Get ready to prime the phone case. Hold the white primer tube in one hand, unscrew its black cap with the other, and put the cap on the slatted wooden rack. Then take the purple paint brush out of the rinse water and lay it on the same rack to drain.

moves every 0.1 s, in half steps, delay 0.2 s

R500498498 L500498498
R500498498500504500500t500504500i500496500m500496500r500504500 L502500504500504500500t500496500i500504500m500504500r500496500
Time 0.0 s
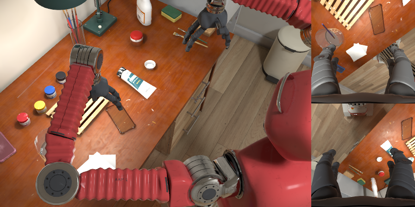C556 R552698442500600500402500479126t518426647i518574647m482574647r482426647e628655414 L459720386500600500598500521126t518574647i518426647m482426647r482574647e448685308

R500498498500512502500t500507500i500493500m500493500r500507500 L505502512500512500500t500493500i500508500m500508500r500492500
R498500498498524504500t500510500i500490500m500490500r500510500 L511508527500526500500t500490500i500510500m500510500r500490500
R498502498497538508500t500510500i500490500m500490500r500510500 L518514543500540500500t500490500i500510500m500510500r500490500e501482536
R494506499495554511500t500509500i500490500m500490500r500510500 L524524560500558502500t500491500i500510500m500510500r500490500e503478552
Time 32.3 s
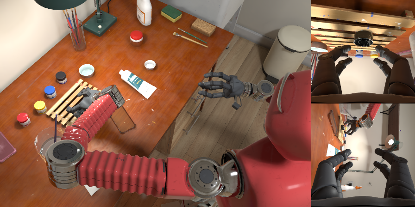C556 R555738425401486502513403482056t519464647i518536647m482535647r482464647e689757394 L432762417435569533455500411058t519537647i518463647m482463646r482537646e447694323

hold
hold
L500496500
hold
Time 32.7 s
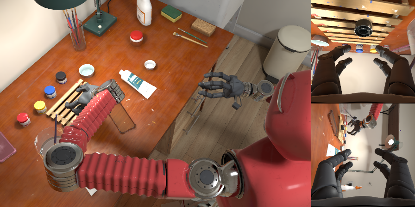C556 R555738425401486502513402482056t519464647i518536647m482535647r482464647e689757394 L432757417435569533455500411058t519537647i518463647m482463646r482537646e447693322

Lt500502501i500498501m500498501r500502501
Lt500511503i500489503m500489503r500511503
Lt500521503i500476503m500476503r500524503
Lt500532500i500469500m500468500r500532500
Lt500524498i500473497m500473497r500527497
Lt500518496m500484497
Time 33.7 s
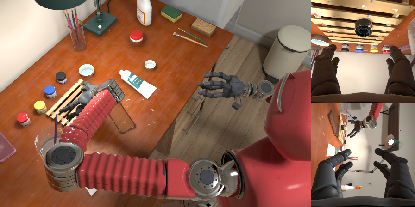C556 R556738425401486502513403482056t519464647i518536647m482535647r482464647e689757394 L432757417435569533455500411126t519575647i518426647m482426647r482573647e447693322

L497488492507492491500t500488500i500507500m500507500r500493500
L493478485514484481500t500488500i500510500m500510500r500490500
L486466475521474470500t500490500i500511500m500510500r500490500
L481458466528464459500t500493500i500510500m500510500r500489500
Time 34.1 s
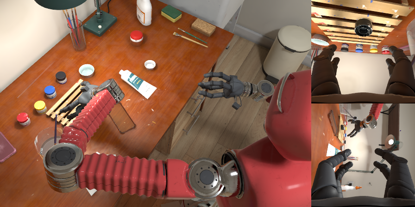C556 R556738425401486502513402482056t519464647i518536647m482535647r482464647e689757394 L431756417437570533458505409119t519566647i518431647m482432647r482568647e447694319

L476452460534454451500t500495500i500511500m500511500r500489500
L474454458533448447500t500496500i500511500m500511500r500489500
L476458458529446447500t500495500i500511500m500511500r500489500
L476464458525444445500t500494500i500511499m500511499r500489497
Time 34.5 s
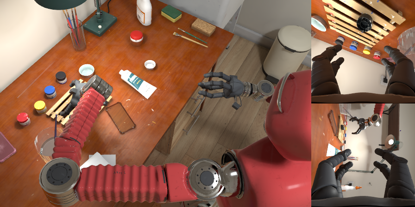C556 R555738425401486502513403482056t519464647i518536647m482535647r482464647e689757394 L428748410451580533490532406097t519557647i518444647m482444647r482555647e447695308

L474470456521442446500t500493500i500511494m500511494r500488493
L474476456517440446500t500492500i500511490m500511490r500489489
L476480458513438447500t500492497i500511486m500511486r500489486
L476486458509438447500t500491494i500510489m500510489r500490490e505510488
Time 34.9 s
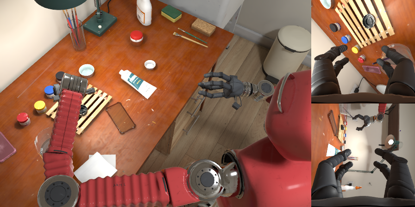C556 R555738425401486502513403482056t519464647i518536647m482535647r482464647e689757394 L423742401471590532542542419075t519550647i518459644m482459644r482540642e448696300

L474492456505436447500t500491491i500510493m500510493r500490495e503510492
L474496458504440451500t500491488i500509497m500510497r500491498
L479498464500446456500t500491489i500503499m500503499r500496499
L483500469497456464500t500491493i500503500m500503500r500497500
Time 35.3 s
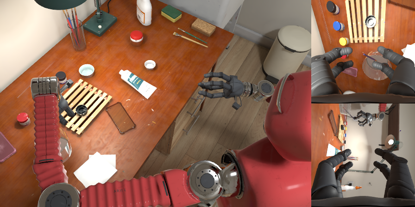C556 R555738425401486502513403482056t519464647i518536647m482535647r482464647e690757395 L418740392495595529587519454047t519536638i518473631m482473631r482526631e448698298

L488502481496470476500t500492497i500503500m500502500
L495500488497482488500t500493499i500503500
Lt500505503r500498499
L500498498t500497500r500499500
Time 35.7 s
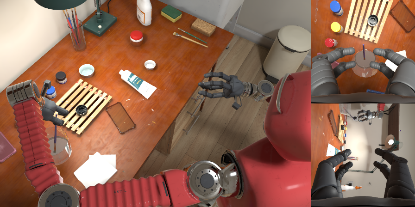C556 R555738425401487502513403482056t519464647i518536647m482535647r482464647e690757395 L416740387506596528597501475035t519527631i518476631m482476631r482524631e448697298

hold
hold
hold
L502508498502500500500t500499500i500502500m500502500r500498500
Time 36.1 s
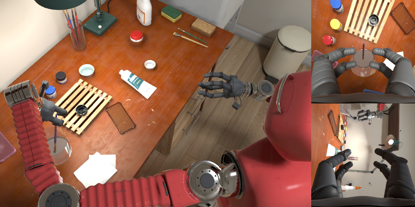C556 R555738425401486502513403482056t519464647i518536647m482535647r482464647e690757394 L416740387506596528597500477031t519524631i518477631m482477631r482523631e448697299

L502520500m500502499r500498499
L502536500502500498500t500497499i500505498m500505498r500495498
L502546500t500498500i500502500m500502500r500497500
L502548498t500496500i500504500m500504501r500496501
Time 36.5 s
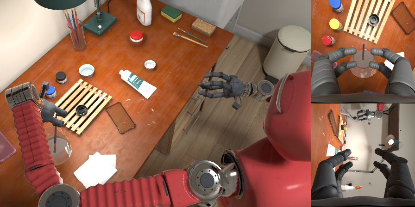C556 R555738425401486502513403482056t519464647i518536647m482535647r482464647e690757394 L416743387506596528597500477028t519523631i518479630m482478630r482521630e448698298

L500540498t500496500m500503501
L500526500t500496500
L500514500t500499499i500504499m500504498r500496498
Lt500501500i500501500m500501500r500499500
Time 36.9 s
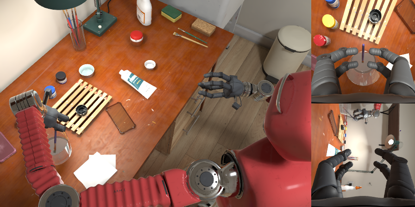C556 R555738425401486502513403482056t519464647i518536647m482535647r482464647e690757395 L416753387507596529597499477020t519518630i518483630m482482631r482517631e448698297

Lt500501500i500501500m500501500r500498499
L500498498t500497499i500504498m500504498r500496498
Lt500497501i500502501m500502501r500498501
Lt500495501i500504501m500504501r500496501
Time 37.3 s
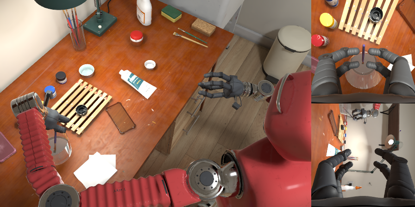C556 R556738425401486502513403482056t519464647i518536647m482535647r482464647e690757394 L416754387507596529597500477017t519517630i518485630m482485630r482515630e448698297

Lt500496501i500503502m500503502r500497502
Lt500496500i500505500m500505500r500495500
Lt500496500i500505500m500505500r500495500
Lt500496500i500505500m500505500r500495500
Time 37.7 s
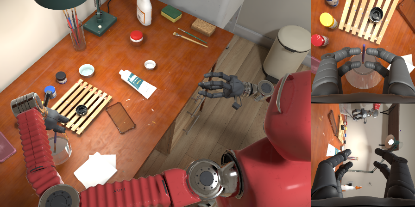C556 R556738425401486502513403482056t519464647i518536647m482535647r482464647e690757394 L416754387507596529597500477007t519512631i518489631m482489631r482510631e448698297

Lt500496500i500505500m500505500r500495500
Lt500500499i500501499m500501499r500499499
Lt500497498i500506497m500505497r500494497
Lt500495497i500508495m500508495r500492495
